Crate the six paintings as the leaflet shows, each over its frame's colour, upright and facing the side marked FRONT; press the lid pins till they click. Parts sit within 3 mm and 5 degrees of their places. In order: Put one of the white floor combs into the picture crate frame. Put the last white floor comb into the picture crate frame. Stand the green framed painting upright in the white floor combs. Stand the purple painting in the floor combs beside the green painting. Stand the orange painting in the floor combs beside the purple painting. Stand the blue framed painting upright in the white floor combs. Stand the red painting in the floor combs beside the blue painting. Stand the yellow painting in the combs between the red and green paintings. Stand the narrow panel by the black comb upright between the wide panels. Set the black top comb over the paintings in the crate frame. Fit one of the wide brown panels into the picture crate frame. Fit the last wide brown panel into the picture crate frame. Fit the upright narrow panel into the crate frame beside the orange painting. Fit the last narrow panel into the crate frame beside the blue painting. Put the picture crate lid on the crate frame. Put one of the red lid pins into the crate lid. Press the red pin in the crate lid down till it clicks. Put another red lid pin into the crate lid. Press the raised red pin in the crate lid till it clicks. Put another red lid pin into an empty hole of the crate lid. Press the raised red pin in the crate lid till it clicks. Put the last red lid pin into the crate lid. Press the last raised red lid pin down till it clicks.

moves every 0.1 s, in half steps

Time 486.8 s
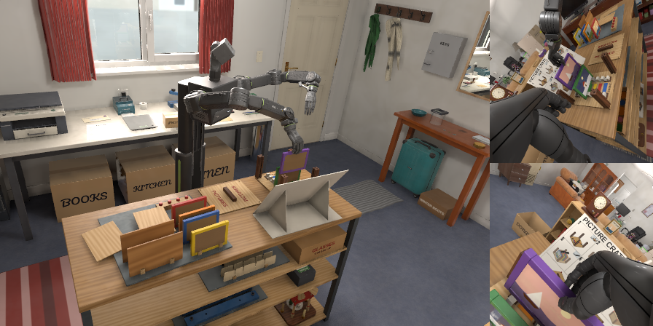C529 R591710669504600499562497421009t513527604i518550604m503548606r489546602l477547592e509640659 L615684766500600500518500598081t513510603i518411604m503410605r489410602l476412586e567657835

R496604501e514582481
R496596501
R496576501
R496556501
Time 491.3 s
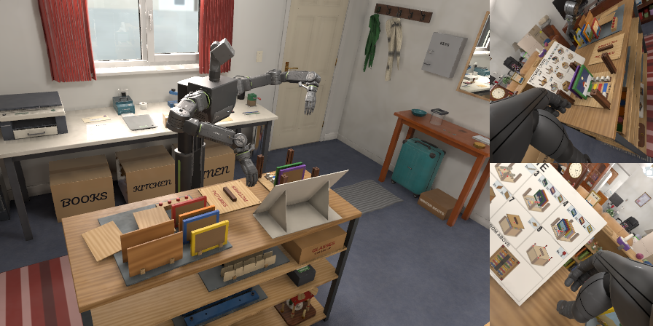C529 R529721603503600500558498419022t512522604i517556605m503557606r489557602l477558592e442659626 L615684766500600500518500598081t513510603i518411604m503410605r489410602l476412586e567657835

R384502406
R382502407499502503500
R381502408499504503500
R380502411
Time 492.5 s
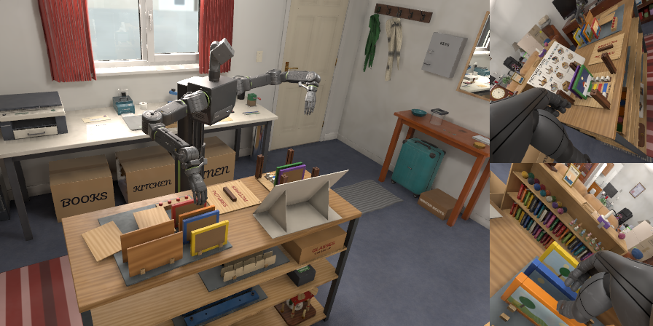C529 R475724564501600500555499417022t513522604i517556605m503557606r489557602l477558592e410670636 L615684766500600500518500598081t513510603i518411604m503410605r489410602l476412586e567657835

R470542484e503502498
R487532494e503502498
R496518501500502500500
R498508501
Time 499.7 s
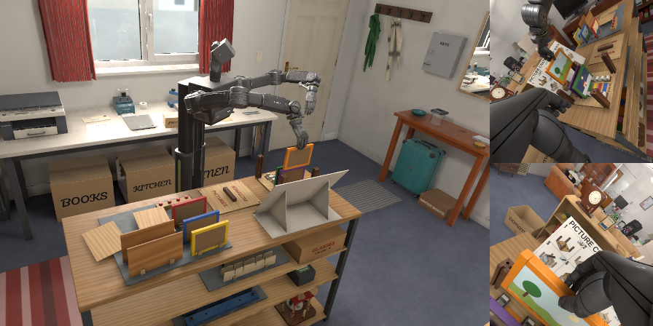C529 R595697662499600501557501418009t513528605i518550606m504550606r489549602l477546592e509639660 L615684766500600500518500598081t513510603i518411604m503410605r489410602l476412586e567657835

hold
hold
R497500499501500497500
hold
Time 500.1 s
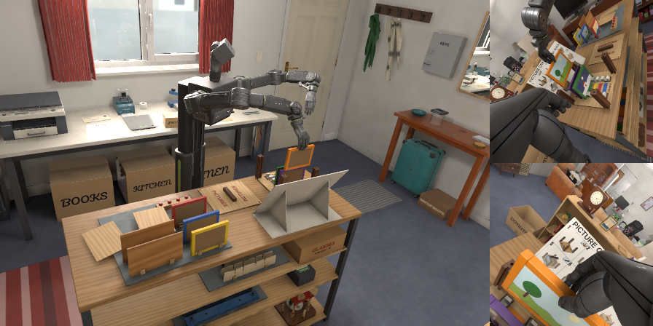C529 R596698663499600501557501418009t513528605i518550606m504550606r489549602l477546592e510640661 L615684766500600500518500598081t513510603i518411604m503410605r489410602l476412586e567657835

hold
R494512499499502498500
R493528500498502497500
R492554498497504495500
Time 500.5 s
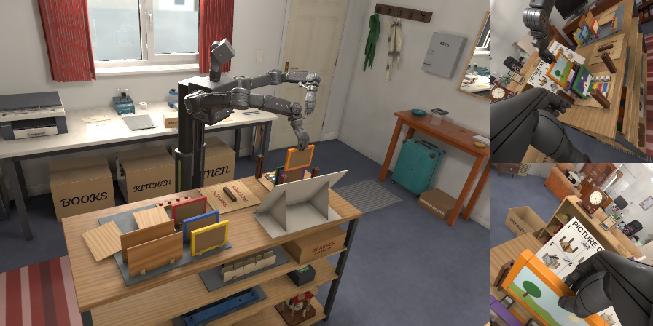C529 R596699663500600500557500418009t513528605i518550606m504550606r489549602l477546592e510641660 L615684766500600500518500598081t513510603i518411604m503410605r489410602l476412586e567657835

R492574498
R492592498e514538500
R494602499501502497500e518554498
R496602501e516566495
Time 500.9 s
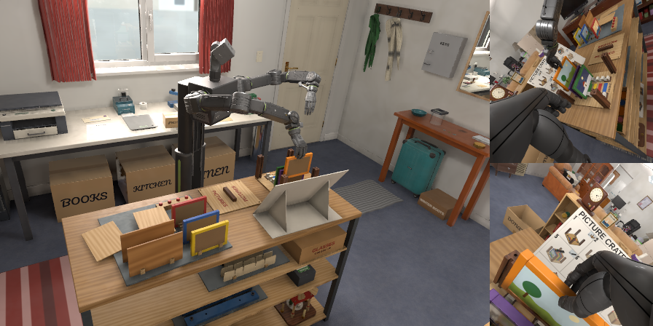C529 R595712663501600499555499417009t513528605i518550606m504550606r489549602l477546592e512646660 L615684766500600500518500598081t513510603i518411604m503410605r489410602l476412586e567657835

R496592501e515562497
R496574501
R496554501
R496532501
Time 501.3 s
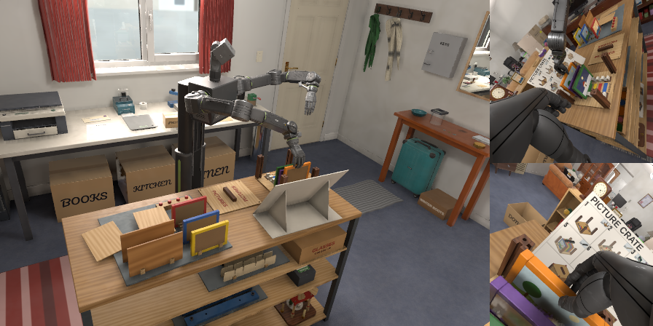C529 R595725663502600500555499417009t513528605i518550606m504550606r489549602l477546592e513655659 L615684766500600500518500598081t513510603i518411604m503410605r489410602l476412586e567657836

hold
hold
R496500498
hold
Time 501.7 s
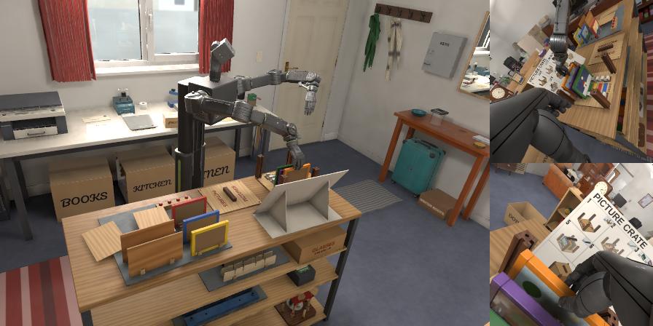C529 R595727663502600500555499417009t513528605i518550606m504550606r489549602l477546592e514656659 L615684766500600500518500598081t513510603i518411604m503410605r489410602l476412586e567657836

hold
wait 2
R493498497
hold
hold
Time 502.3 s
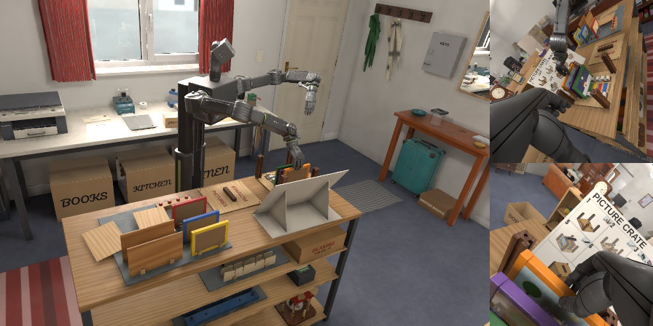C529 R595727662502600500555499416009t513528605i518550606m504550606r489549602l477546592e513656659 L615684766500600500518500598081t513510603i518411604m503410605r489410602l476412586e567657835

hold
hold
R498504501
R498510501e504512502
R498520501e502524499
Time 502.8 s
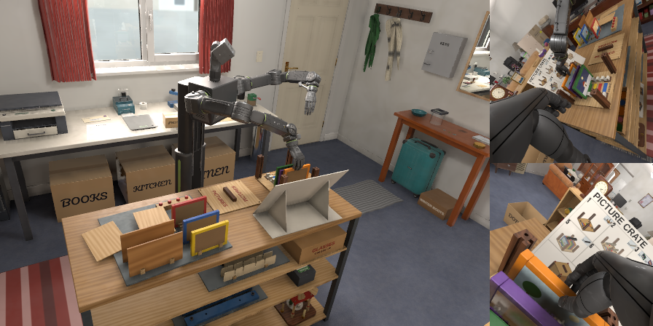C529 R595728662502600500555499417009t513528605i518550606m504550606r489549602l477546592e513657659 L615684766500600500518500598081t513510603i518411604m503410605r489410602l476412586e567657835

R497528502499500498500e504530499
R496532501
R496530501
R496522501
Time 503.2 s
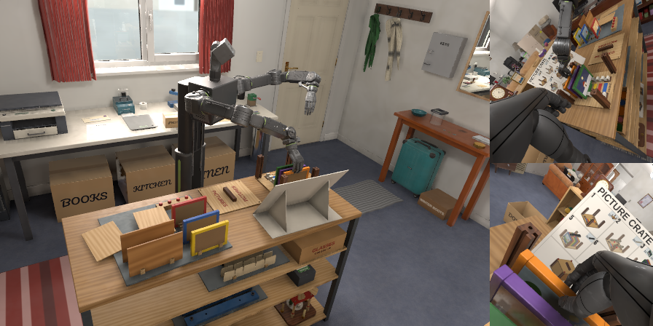C529 R595733663503600499555498416009t513528605i518550606m504550606r489549602l477546592e514661658 L615684766500600500518500598081t513510603i518411604m503410605r489410602l476412586e567657836

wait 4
Rt499514495i499491496m500495497r501497499
R497502499
hold
R497502499
hold
hold
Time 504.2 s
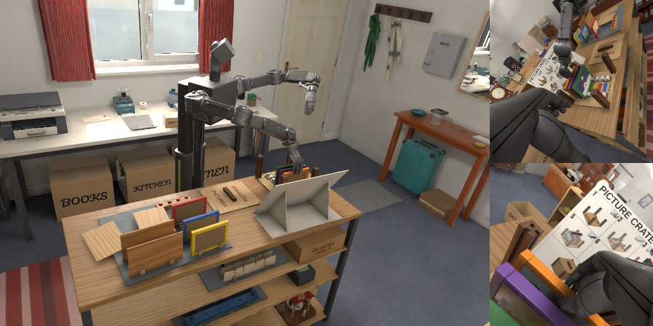C529 R595734663503600499555498417009t513528605i518550605m504549605r490549602l477546592e514662659 L615684766500600500518500598081t513510603i518411604m503410605r489410602l476412586e567657835

R498504497t500507498i500496499m500498499r500499499
R499504496t501500500i500500501m500499500r500499500
Rt500499500i500501500m500501500r500501500l500501500
R498500497t500499500i500502500m500502500r500502500l500502500
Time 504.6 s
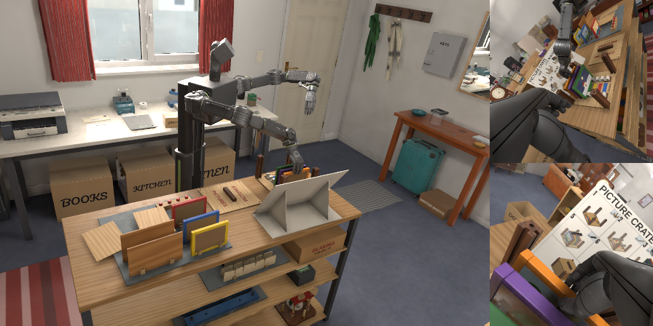C529 R595734662503600499555498417012t513525605i518551605m504550605r490549602l477547592e514663659 L615684766500600500518500598081t513510603i518411604m503410605r489410602l476412586e567657835

R499488498t500499500i500502499m500503500r500503500l500503500
R497472499t500498500i500503500m500503500r500504500l500504500
R497450499t500497500i500503500m500503500
R496434501t500498500i500501500
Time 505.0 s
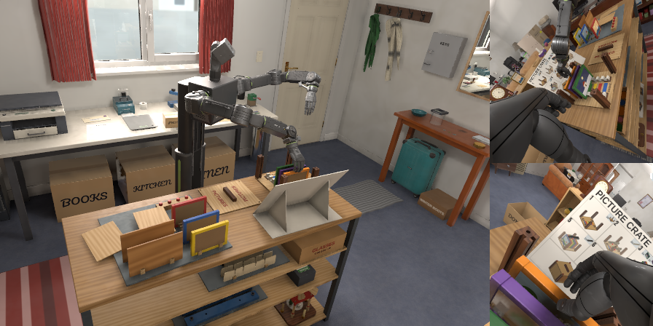C529 R596729662503600499555498417018t513523605i518554605m504554605r490553602l477551592e513661658 L615684766500600500518500598081t513510603i518411604m503410605r489410602l476412586e567657835

R494428502t500494500i500506500m500507500r500508500l500508500
R495432503i500506500r500508500l500509500
R494452502l500509500e497466502
Ri500503500l500506500e498476504
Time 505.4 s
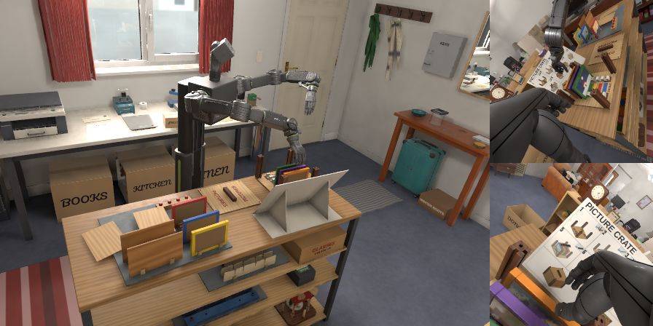C529 R595719663503600499555498417029t513518605i518560605m504560605r490561602l477560592e512655657 L615684766500600500518500598081t513510603i518411604m503410605r489410602l476412586e567657835

hold
R497498499
hold
hold
Rm500501500 B499499500
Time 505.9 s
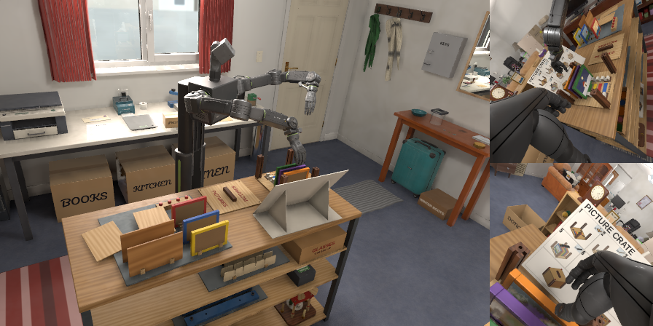C529 R595718663503600499555498417030t513518605i518561605m504560605r490561602l477562592e512653657 L615684766500600500518500598081t513510603i518411604m503410605r489410602l476412586e567657835

B495492500
B488479500
R490498495500500500500 B481466501
B475458501
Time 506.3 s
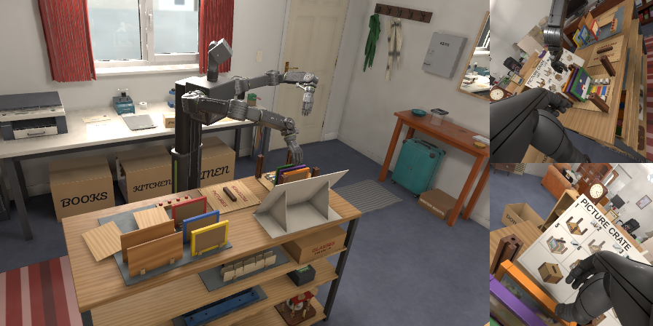C529 R589719659502600499555498417030t513518605i518561605m504561605r490561602l477562592e503653652 L608685762499600500518500598081t513510603i518411604m503410605r489410602l476412586e559657831

B473455500
B476458500
B481467501
B488480501
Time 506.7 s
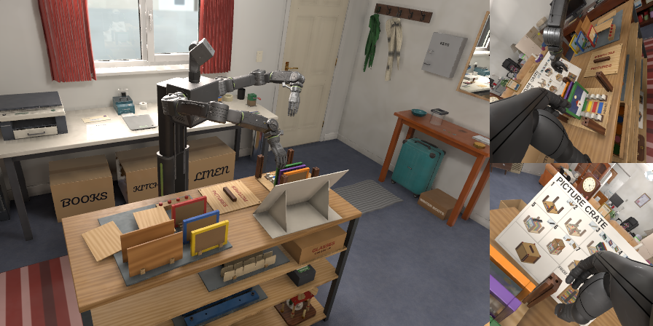C529 R567718647503600499555498417030t513518605i518561605m504561605r490561602l477562592e486653643 L587683751501600501517499598081t513510603i518411604m503410605r489410602l476412586e541657821

hold
hold
hold
hold
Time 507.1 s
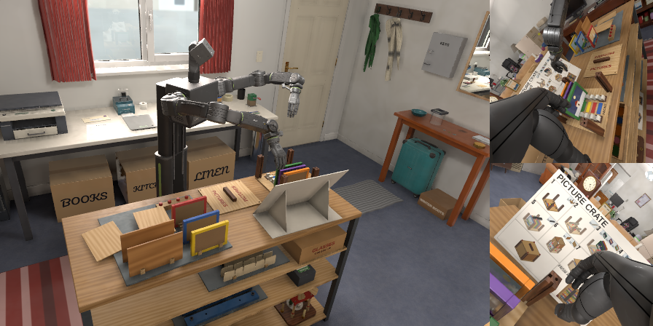C529 R568719648502600499555498417030t513518605i518561605m504561605r490561602l477562592e484654642 L588685751500600500517500598081t513510603i518411604m503410605r489410602l476412586e539657820

hold
hold
hold
hold
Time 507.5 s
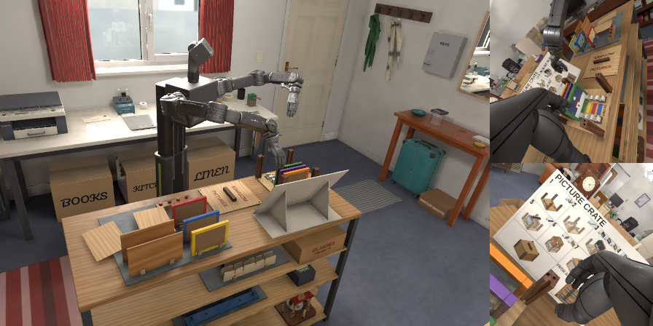C529 R567718647502600499555498417030t513518605i518561605m504561605r490561602l477562592e484653642 L586684751500600500517500598081t513510603i518411604m503410605r489410602l476412586e539657820

hold
hold
hold
hold
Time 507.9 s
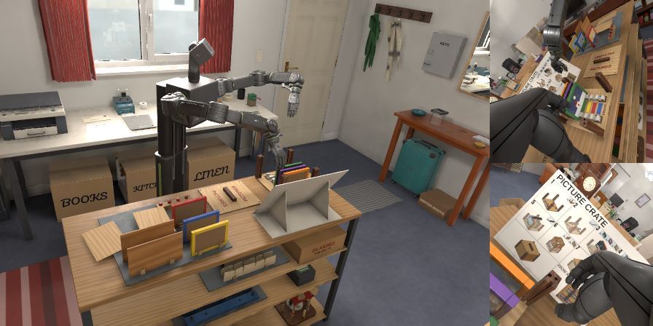C529 R568718648502600499555498417030t513518605i518561605m504561605r490561602l477562592e484653642 L587684751500600500517500598081t513510603i518411604m503410605r489410602l476412586e539657820

R478502481t500504499i500496500m500496500r500496500l500497500 L513504501497494499500
R460502461502500499500t500505499i500499500m500499500l500496500 L535508503493486500500
R436504434503500498500t500510498i500497499m500499500 L563514504488476500500
R417504413502500496500t500499500i500501500e423482422 L580516505486470500500
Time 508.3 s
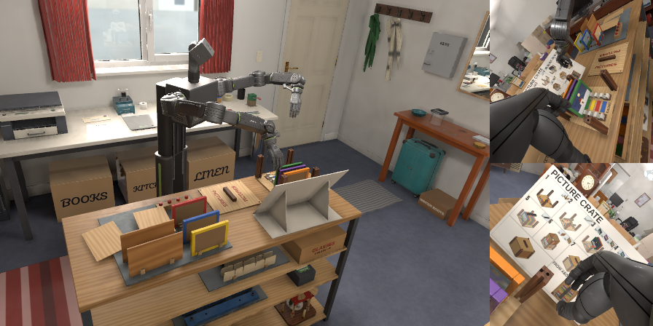C529 R563718643503600499555498417023t513523604i518558605m504559605r490558602l477559592e480652637 L592685751500600497511503599081t513510603i518411604m503410605r489410602l476412586e539658819

R404504400504500495500t500503500i500497500m500499500e407482415 L593518506483466499500
R398504395t500497501i500500501e397484419 L599518509483462499500
R395504394505500497500t500502500e390490423 L603520512482462498500
R395504394t501508498i500497499m500498499e386496431 L600520511483462497500
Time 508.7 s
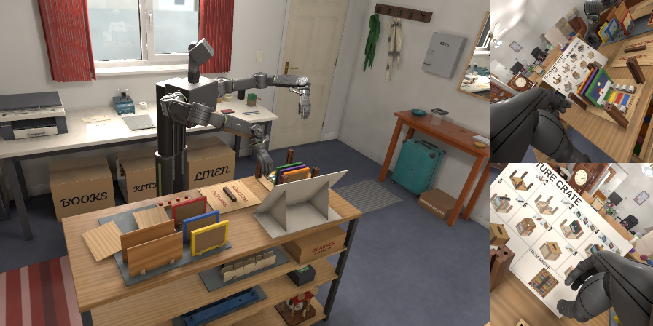C529 R548719627506600501555498417022t513523604i518558605m504558605r490557602l477559592e464650623 L608688752500599488492512599081t513510603i518411604m503410605r489410602l476412586e543659814

R395504394503502498500t500501500i500498500m500501500e384500440 L588518510485466495500
R395506394505502497500t500497501i500499500m500499501 L571514506488472496500
R395506394m500499501e376524452 L544510505492482495500
R394506392504500495500i500501500 L521506503495490496500
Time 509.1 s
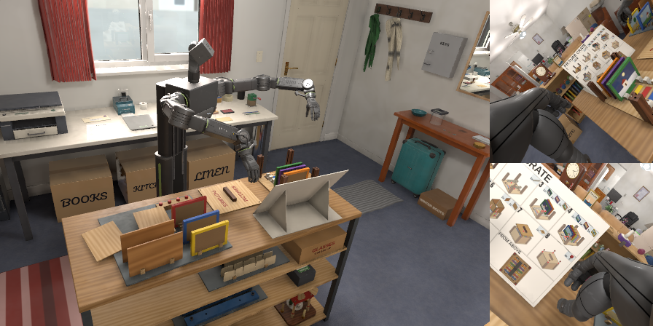C529 R532719610507600503555499416021t513523604i518556605m504558605r490557602l477559592e444651614 L620690753504598481477520595081t513510603i518411604m503410605r489410602l476412586e546660808

R394504392
R394504392502500496500
R397504393502500496500 L497500499
R397506393504500495500
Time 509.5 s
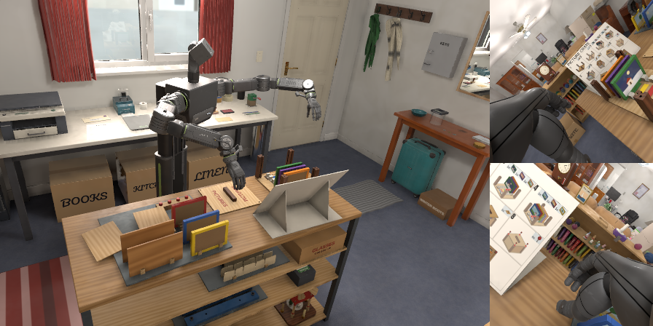C529 R515720593510599505555499417022t513522605i518557605m504557605r490557602l477559592e424656610 L621690753505598480476521595081t513510603i518411604m503410605r489410602l476412586e546661808

R397506393
R397506393503502498500
R397504393502502496500
R397504393502502496500
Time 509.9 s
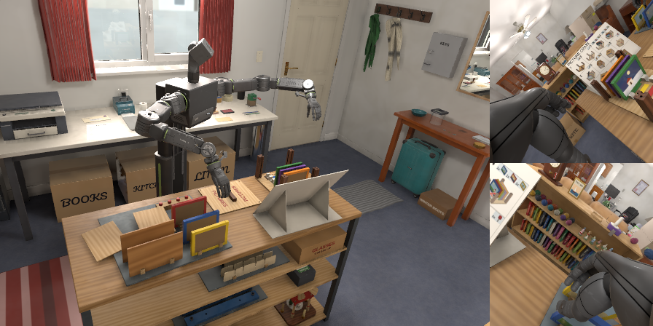C529 R499720576512599507555500416022t513522605i518557605m504557605r490557602l477559592e409661610 L622690753506598480475521595081t513510603i518411604m503410605r489410602l476412586e546661808

R396506396502500496500
R400508398502500496500
R414518413502500496500
R432530429
